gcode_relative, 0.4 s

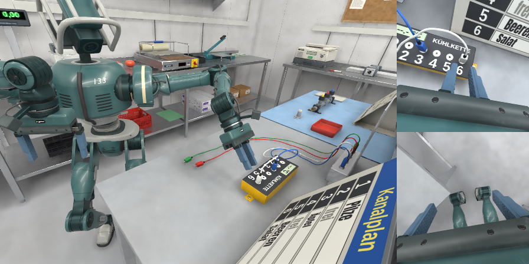R 416 8 144, 0 0 -100, 0 -100 0, 110. L 450 543 88, 57 36 -74, 57 -82 4, 23. Base. Camera 889 270 465, -85 19 -49, 19 98 6

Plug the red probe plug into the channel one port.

T2 G91 G1 X-24.9 Y-20.4 Z14.7 A-12.2 B4.2 C8.1 S25.8
